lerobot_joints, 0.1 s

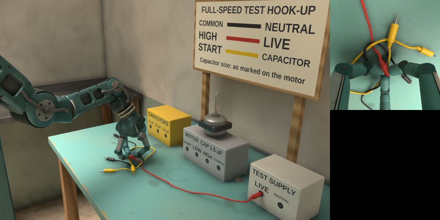R joints -113 33 61 -29 -76 -118, -86 483 860, -8 -6 -99, -58 -81 10, 11, tips 0 -14 136, 13 8 137, -10 6 136. Torso joints 744. Base. Camera 761 88 1341, -80 51 -32, 54 84 0
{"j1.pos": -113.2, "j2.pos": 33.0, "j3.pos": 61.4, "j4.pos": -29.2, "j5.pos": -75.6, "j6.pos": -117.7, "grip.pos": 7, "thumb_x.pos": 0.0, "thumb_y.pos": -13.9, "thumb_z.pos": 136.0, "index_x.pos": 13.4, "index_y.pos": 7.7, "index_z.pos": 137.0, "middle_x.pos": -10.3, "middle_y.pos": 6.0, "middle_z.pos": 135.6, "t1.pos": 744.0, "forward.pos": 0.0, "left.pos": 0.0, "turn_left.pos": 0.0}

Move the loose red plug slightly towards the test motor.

{"j1.pos": -113.1, "j2.pos": 33.2, "j3.pos": 59.7, "j4.pos": -31.6, "j5.pos": -74.7, "j6.pos": -110.1, "grip.pos": 0, "thumb_x.pos": 0.0, "thumb_y.pos": -12.2, "thumb_z.pos": 134.6, "index_x.pos": 8.0, "index_y.pos": 4.6, "index_z.pos": 133.5, "middle_x.pos": -7.4, "middle_y.pos": 4.2, "middle_z.pos": 133.5, "t1.pos": 744.0, "forward.pos": 0.1, "left.pos": 0.0, "turn_left.pos": 0.0}
